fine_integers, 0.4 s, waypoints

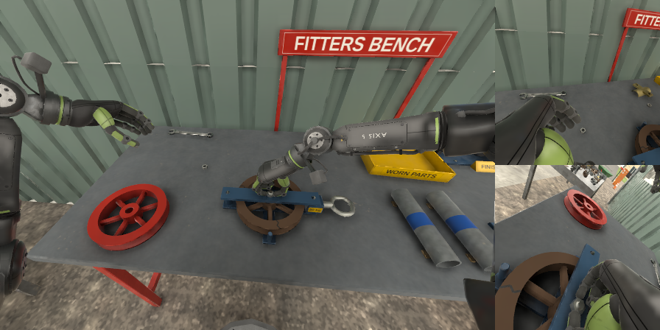R 446 -118 55, -2 2 -100, 20 98 1, 10, tips 17 27 107, 18 60 108, 6 43 73, -10 40 65, -21 39 59. L 535 210 242, -13 -66 -74, -98 19 0, 58, tips 15 -10 124, 21 -83 125, 4 -83 125, -12 -84 122, -27 -86 109. Base. Head -7 42. Camera 106 -11 495, 74 -9 -67, -12 -99 0
44613,-11793,5492,-3096,-31052,-262,952,1717,2704,10685,1839,5992,10785,646,4320,7340,-993,3999,6507,-2147,3918,5884,53508,21018,24236,15858,-19331,6223,5775,1508,-1040,12428,2094,-8325,12532,410,-8305,12542,-1244,-8421,12170,-2745,-8586,10897,0,0,0,-1226,7302

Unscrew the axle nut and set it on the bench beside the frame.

44716,-11914,5487,4314,-30974,-185,524,1750,3114,10527,1875,5540,10648,645,4337,7323,-1001,4011,6596,-2125,3933,5963,53519,21111,24198,15855,-19322,6226,5769,1514,-1032,12471,2096,-8326,12597,406,-8370,12544,-1247,-8401,12169,-2745,-8591,10895,-19,10,-1,-1084,7368
